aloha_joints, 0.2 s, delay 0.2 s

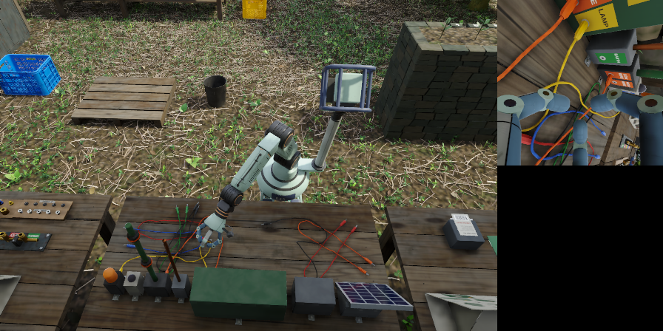R joints 36 12 93 10 14 35, 571 -393 89, 60 -48 -64, 2 -79 61, 28, tips 0 -22 133, 19 11 133, -19 11 133. Torso joints 26. Base. Camera 1260 -175 1359, -67 -2 -74, -3 100 0
[0.630, 0.218, 1.615, 0.182, 0.241, 0.619, 0.20, 0.000, -0.022, 0.133, 0.019, 0.011, 0.133, -0.019, 0.011, 0.133, 0.026, 0.000, 0.000, 0.000]

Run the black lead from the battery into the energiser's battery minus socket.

[0.519, 0.090, 1.747, -0.390, 0.330, 1.344, 0.20, 0.000, -0.023, 0.133, 0.020, 0.011, 0.133, -0.019, 0.012, 0.133, 0.026, 0.000, 0.000, 0.000]
